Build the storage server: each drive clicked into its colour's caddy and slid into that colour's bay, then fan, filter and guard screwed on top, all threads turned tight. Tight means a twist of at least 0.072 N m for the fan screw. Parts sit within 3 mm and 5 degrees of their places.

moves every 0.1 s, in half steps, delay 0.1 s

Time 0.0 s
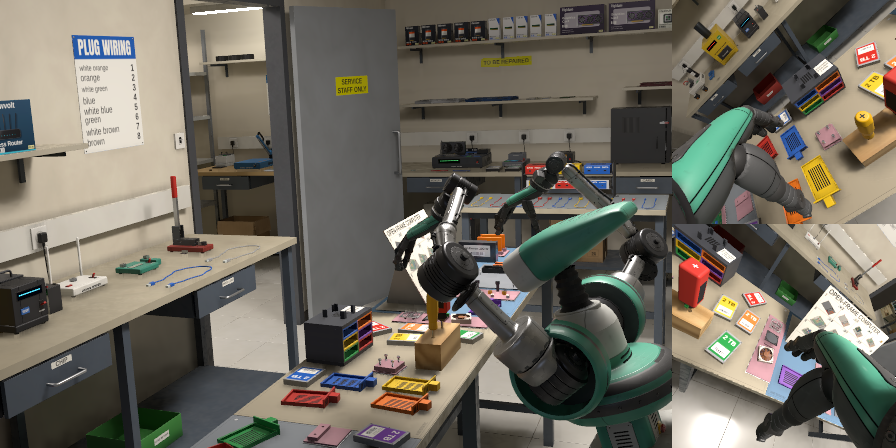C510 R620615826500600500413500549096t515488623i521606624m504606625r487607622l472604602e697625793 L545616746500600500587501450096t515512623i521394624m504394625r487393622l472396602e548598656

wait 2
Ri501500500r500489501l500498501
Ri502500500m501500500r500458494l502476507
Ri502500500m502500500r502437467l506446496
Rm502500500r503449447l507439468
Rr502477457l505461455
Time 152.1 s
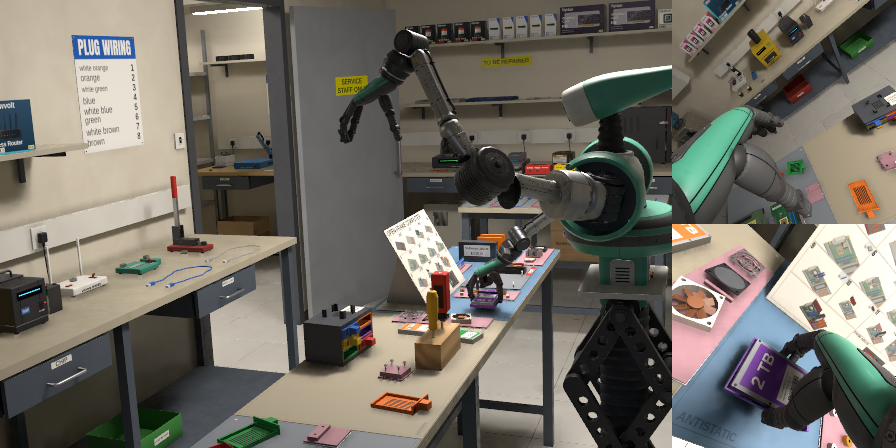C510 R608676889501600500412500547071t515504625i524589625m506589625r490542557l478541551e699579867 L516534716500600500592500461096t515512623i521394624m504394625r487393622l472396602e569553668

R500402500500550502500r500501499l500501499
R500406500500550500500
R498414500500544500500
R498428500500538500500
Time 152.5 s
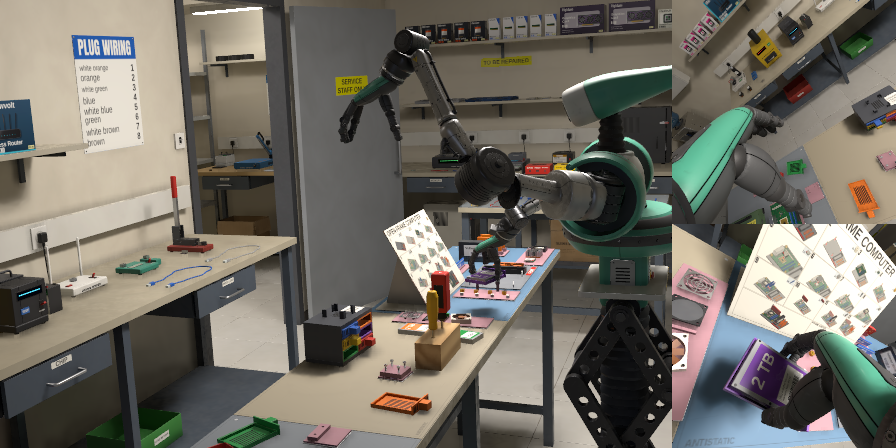C510 R608657889500600500433500574071t515504625i524589625m506589625r490543556l478542551e703573866 L516534716500600500592500461096t515512623i521394624m504394625r487393622l472396602e569553668

R500442500500532500500
R500460500498520500500
R500482498498508500500
R500494500500502500500
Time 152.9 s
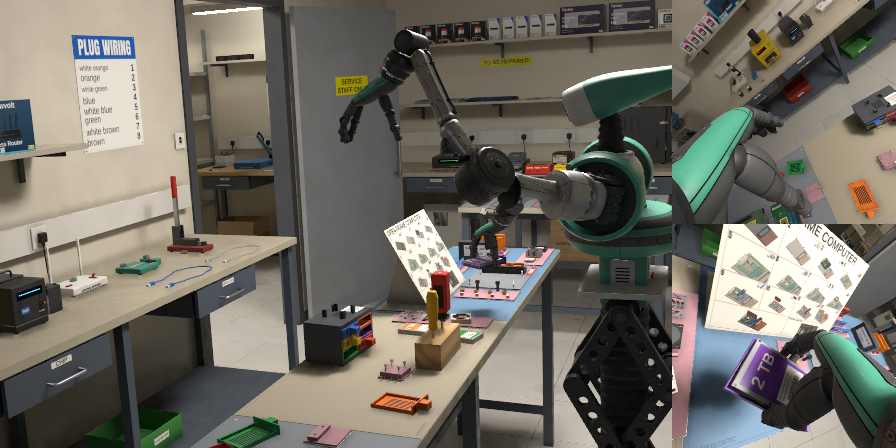C510 R608648889500600500446500584071t515504625i524589625m506589625r490543556l478542551e703572866 L516534716500600500592500461096t515512623i521394624m504394625r487393622l472396602e569553668

hold
hold
B501502500
B502510500
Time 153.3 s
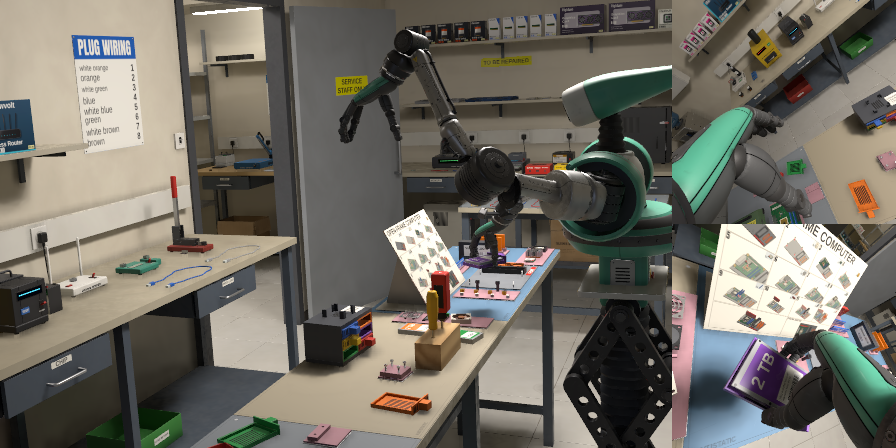C510 R608648889500600500446500584071t515504625i524589625m506589625r490543556l478542551e703572866 L516534716500600500592500461096t515512623i521394624m504394625r487393622l472396602e569553668

B504521500
B507532500
B510542499
B512551499
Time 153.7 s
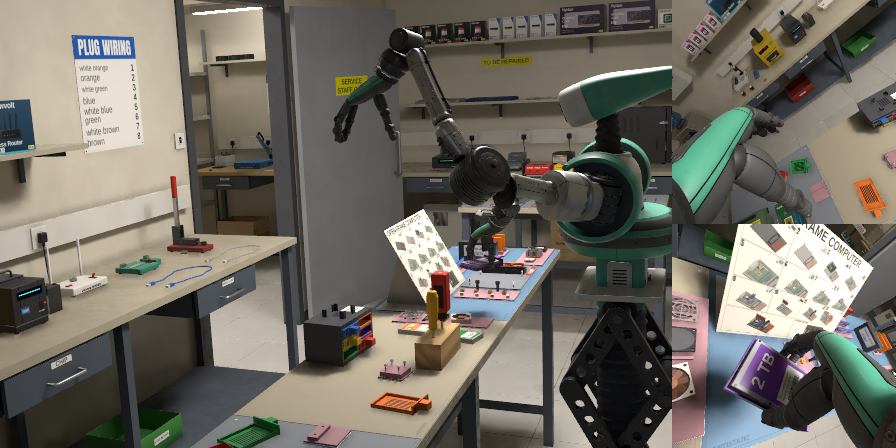C510 R601649880499600500446500584071t515504625i524589625m506589625r490543556l478542551e696572856 L510533707500600500592500461096t515512623i521394624m504394625r487393622l472396602e562553658

B513557500
B514561500
B514563499
B514564499
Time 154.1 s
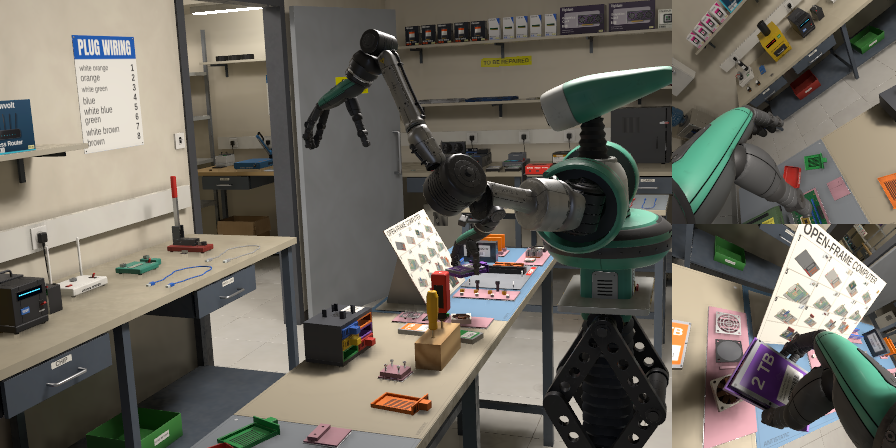C510 R586648858500600500446500584071t515504625i524589625m506589625r490543556l478542551e681572835 L493534685500600500592500461096t515512623i521394624m504394625r487393622l472396602e547553637

B514562500
B513558500
B512552499
B510545499
